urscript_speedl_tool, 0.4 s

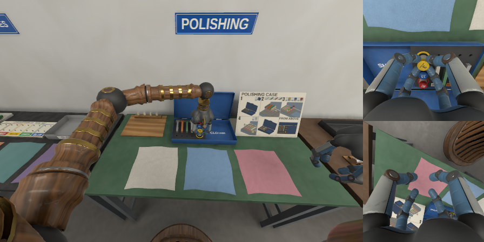R 539 415 218, 0 100 0, -93 0 38, 50, tips 0 -35 179, 34 0 179, 0 34 179, -34 0 179. L 118 564 543, 0 100 0, -73 0 -68, 27, tips 0 22 179, 23 0 179, 0 -25 179, -24 0 178. Base. Camera 1494, 0 66 75, 100 0 0

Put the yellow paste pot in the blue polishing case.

speedl(in_tool([0.000, 0.000, 0.000, 0.00, 0.00, 0.00]), a=5) # right
rq_move(190) # right
set_thumb([0.000, 0.000, 0.000]) # right
set_index([0.000, 0.000, 0.000]) # right
set_middle([0.000, 0.000, 0.000]) # right
set_ring([0.000, 0.000, 0.000]) # right
speedl(in_tool([0.001, -0.001, 0.018, 0.00, 0.00, 0.00]), a=5) # left
rq_move(239) # left
set_thumb([0.000, 0.000, 0.000]) # left
set_index([0.000, 0.000, 0.000]) # left
set_middle([0.000, 0.000, 0.000]) # left
set_ring([0.000, 0.000, 0.000]) # left
set_base([0.000, 0.000, 0.000])
